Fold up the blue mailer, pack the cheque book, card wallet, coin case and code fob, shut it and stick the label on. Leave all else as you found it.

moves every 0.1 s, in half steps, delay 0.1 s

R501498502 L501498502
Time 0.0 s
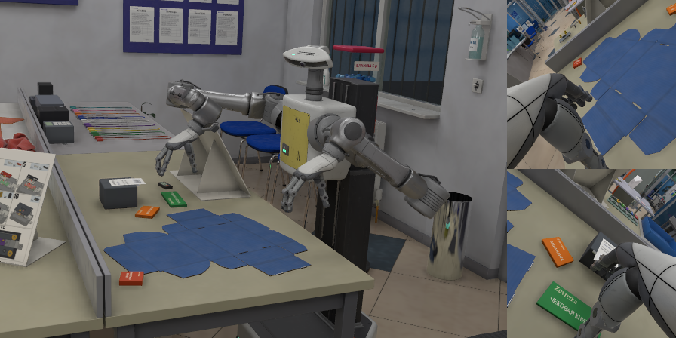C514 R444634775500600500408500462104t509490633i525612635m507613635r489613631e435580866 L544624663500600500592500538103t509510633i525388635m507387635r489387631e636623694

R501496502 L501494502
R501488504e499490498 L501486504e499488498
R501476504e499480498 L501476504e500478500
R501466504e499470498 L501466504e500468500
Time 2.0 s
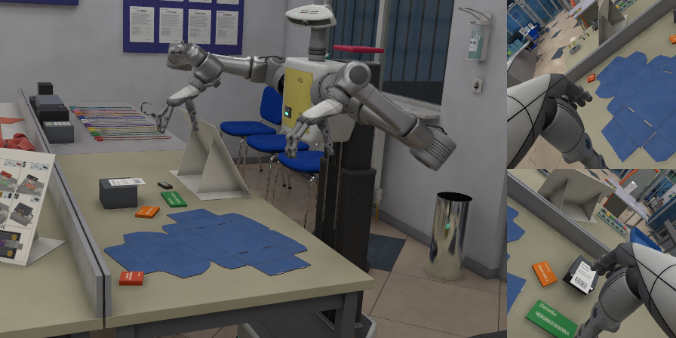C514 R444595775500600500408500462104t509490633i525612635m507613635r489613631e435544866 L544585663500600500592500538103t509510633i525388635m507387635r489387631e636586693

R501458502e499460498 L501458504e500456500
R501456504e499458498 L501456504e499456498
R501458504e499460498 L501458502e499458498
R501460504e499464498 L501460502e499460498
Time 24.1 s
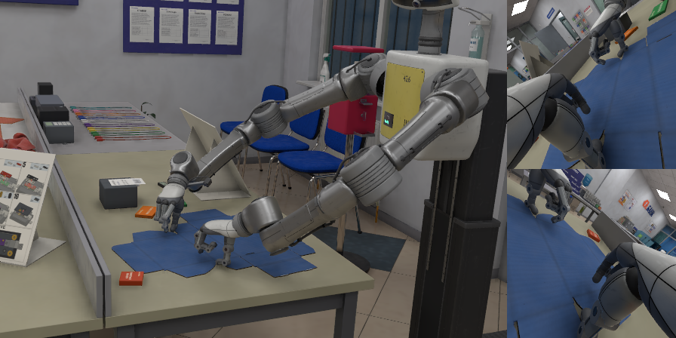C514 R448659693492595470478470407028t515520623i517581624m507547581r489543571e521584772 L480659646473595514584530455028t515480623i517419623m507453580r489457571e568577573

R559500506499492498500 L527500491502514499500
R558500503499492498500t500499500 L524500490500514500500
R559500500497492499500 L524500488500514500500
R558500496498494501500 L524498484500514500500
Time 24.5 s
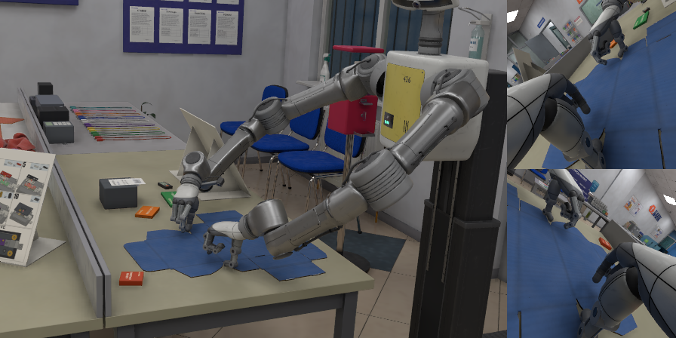C514 R460659694495595470483470406029t514519622i517581624m507547581r489543571e524583782 L486659644474595517579531447027t515479622i517419623m507453580r489457571e573579569

R556500492t500501500 L523498480500514500500t500501500
R557502488499504498500 L521498474502516499500
R556502484499512498500 L520500470502518499500
R554500478500516500500 L517498467500518500500
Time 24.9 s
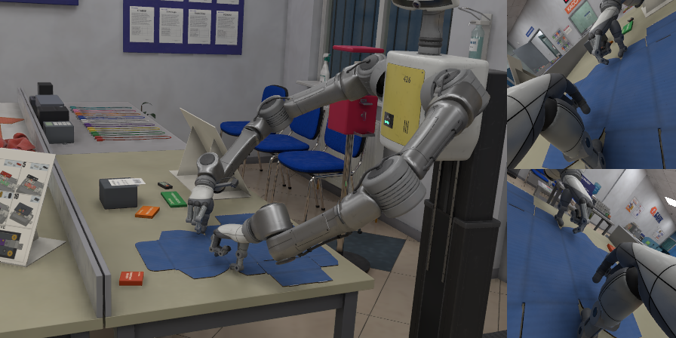C514 R472659692494595470482469406028t515520622i517581624m507547581r489543571e526582789 L491659639477595520572530438028t515480622i517419623m507453580r489457571e579581565

R548498478500516500500 L515496468500516500500
R527482498497514499500 L513482469500510500500
R509468522498512501500 L513468469
R510472543 L528472468
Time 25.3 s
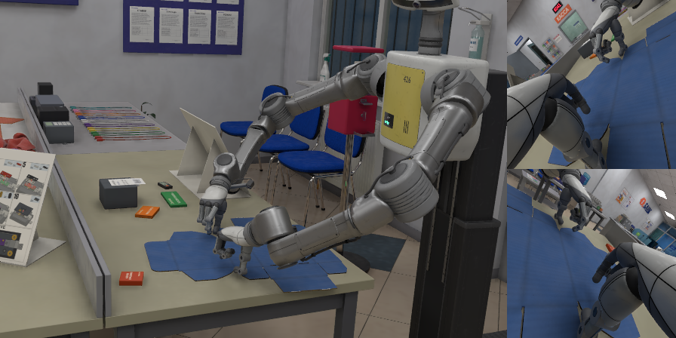C514 R479657690491595471472469409028t515520622i517581624m507547581r489543571e528580794 L493657632479595522566530431028t515480622i517419623m507453580r489457571e585582561

R523486553500498500500 L546486466
R531494557 L554494464
R530496555499496498500 L554496464
R526496548500496500500 L547498468
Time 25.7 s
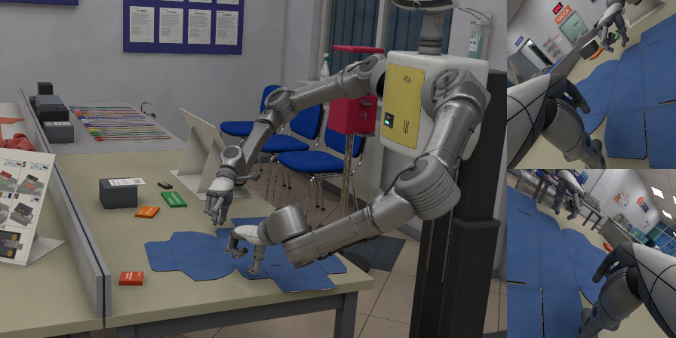C514 R483654700491595471472469409028t515520622i517581624m507547581r489543571e533577804 L501654626479595522566530431028t515480622i517419623m507453580r489457571e593578554

R520498538500496500500 L536498476
R511498520 L519498488
R504498507
hold
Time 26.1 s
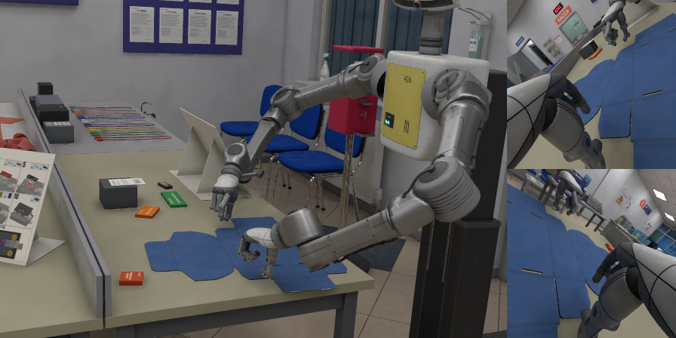C514 R487653708491595470474469408028t515520622i517581624m507547581r489543571e538576810 L509653620479595522566530432028t515480622i517419623m507453580r489457571e601577551

hold
R502498499
hold
R501504502 L503504503
R497516505500498500500 L503516510501498502500
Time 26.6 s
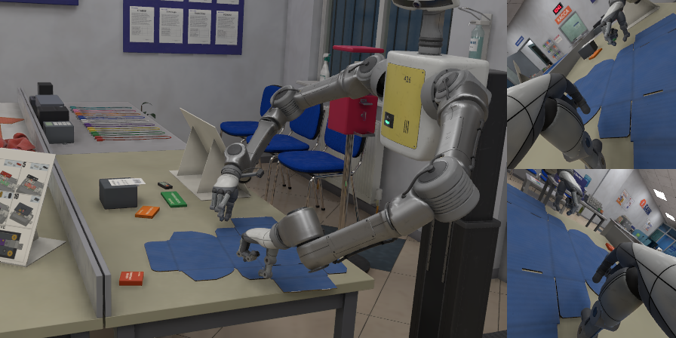C514 R487654708492595471474469408028t515520622i517581624m507547581r489543571e538576810 L509654620479595522566530431028t515480622i517419623m507453580r489457571e601577551

R494524506 L500524515
R494524506498498501500 L500524515500498500500
R498518501498498501500 L500518515500498500500
R503508491 L499506517
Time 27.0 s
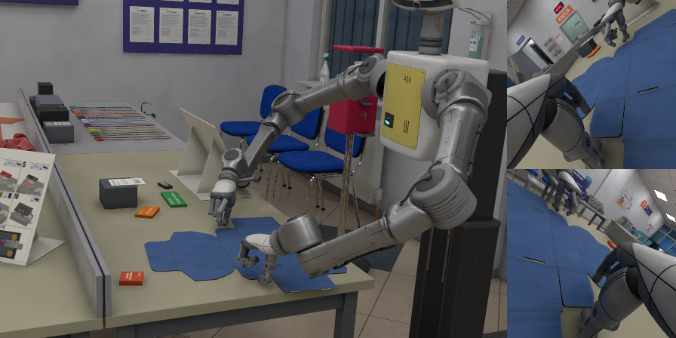C514 R486659709492595470475469408028t515520622i517581624m507547581r489543571e540580809 L509659623478595522567531432028t515480622i517419623m507453580r489457571e601582553

R505502484 L497500518
R506500479 L496500520t500499500
R505494484 L497494516t500499500
R507486489 L500484513
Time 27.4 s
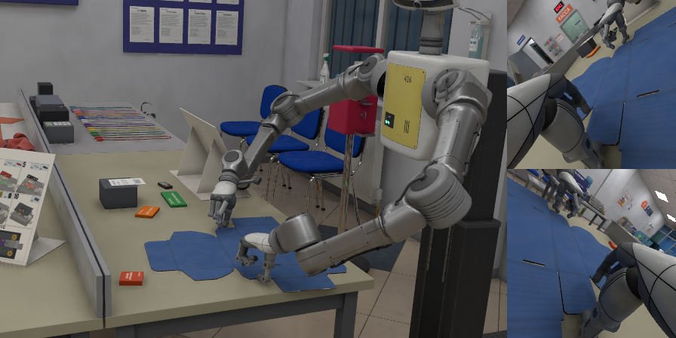C514 R486659706492595470475469408032t514516622i517581624m507547581r489543571e539581807 L508659626478595521567531433031t514483622i517419623m507453580r489457571e599582554

R508476491t501506500 L501476510t501494500
R507468489t501508499 L501470510t501492499
R506470487t502510499 L500468513t502490499
R506472487t502512499 L500472515t502488498
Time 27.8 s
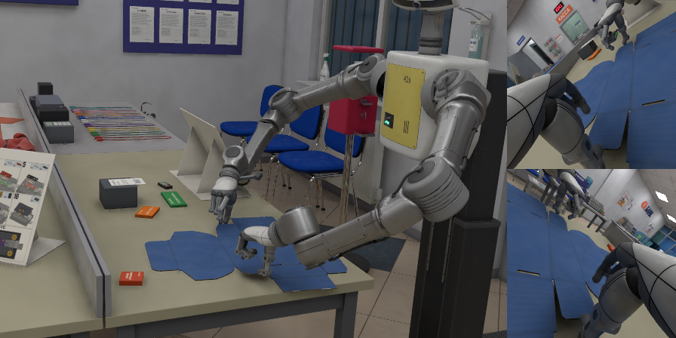C514 R486655705492595470476469408035t513513623i517581624m507547581r489543571e537577808 L507655627478595521567531432035t513487623i517419623m507453580r489457571e597578553

R507474483t502514499 L499474517t502487498
R508474480t503515498 L497474518t503486498
R508476479t503516498 L497476522t503485498
R509480476t503517498 L495480525t503485499
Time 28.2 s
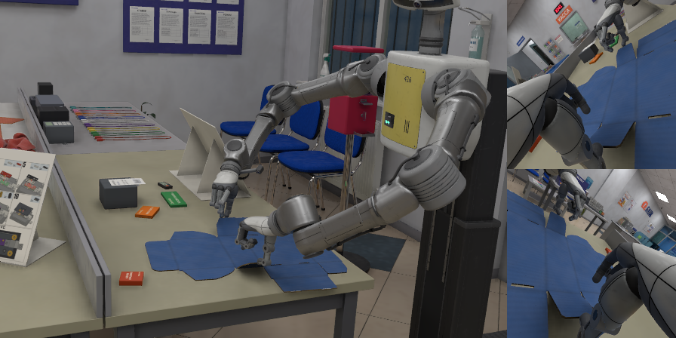C514 R487648703492595471476469408033t514515622i517581624m507547581r489543571e535572808 L507648630478595521567530432032t514485622i517419623m507453580r489457571e594572552

R503484489t503517498 L497484509t503485499
R493488511 L500488485t502487500
R486506530 L504504465
R489526539t499495502 L512526460t499504501
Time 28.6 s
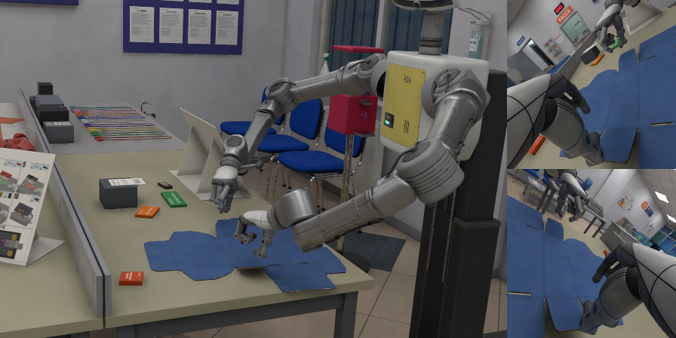C514 R486646703492595470476469408017t517531620i517581624m507547581r489543571e533569808 L506646629478595521567530432018t516470620i517419623m507453580r489457571e592568551

R496546533t498490502 L515548468t498509502
R500560521t498490502 L508560480t498510501
R500552506 L503552495
R502528493 L498528507
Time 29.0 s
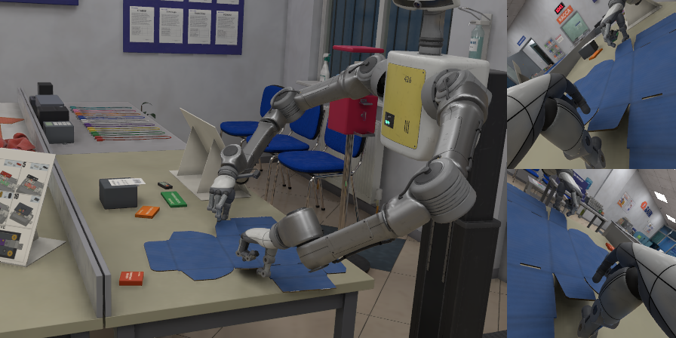C514 R485656709492595469476469408026t515522622i517581624m507547581r489543571e539577810 L508656623478595522567531433026t515478622i517419623m507453580r489457571e600578552

R505506484t500499500 L495506516t500501500
R509498476t500499500 L497498524
R510486472 L497486528
R510472474 L494470527
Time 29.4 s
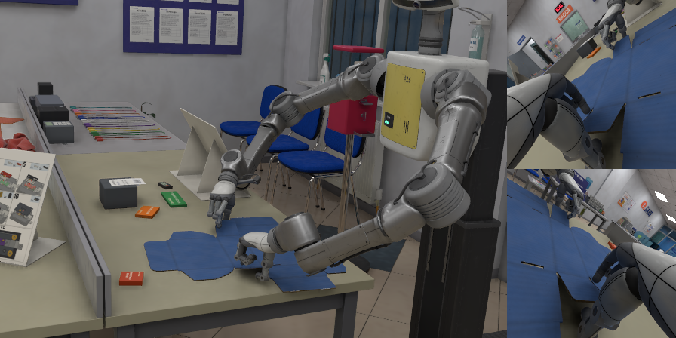C514 R486658705492595470476469408027t515521622i517581624m507547581r489543571e538580807 L507658627478595522567531433028t515480622i517419623m507453580r489457571e598581554

R509462476 L493462525
R510462474 L495462529
R510466467 L494466533500498500500
R511470463500502500500 L493472538
